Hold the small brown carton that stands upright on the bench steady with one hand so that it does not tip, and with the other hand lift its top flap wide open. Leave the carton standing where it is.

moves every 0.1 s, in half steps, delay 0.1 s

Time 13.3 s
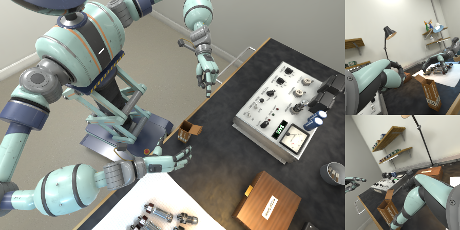C561 R504648302541550576591485461093t515493625i521601626m504601625r488602622e380626259 L530634354491579439462554576000t533422595i528390621m505460564r490463559e515599483

hold
hold
hold
hold
hold
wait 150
done
